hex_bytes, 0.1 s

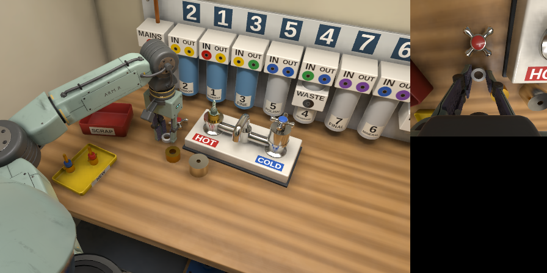R -101 662 647, 0 100 0, 89 1 -46, 29. Camera 689, 1 72 69, 100 -1 0

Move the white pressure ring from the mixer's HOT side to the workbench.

8018058128008008009E0
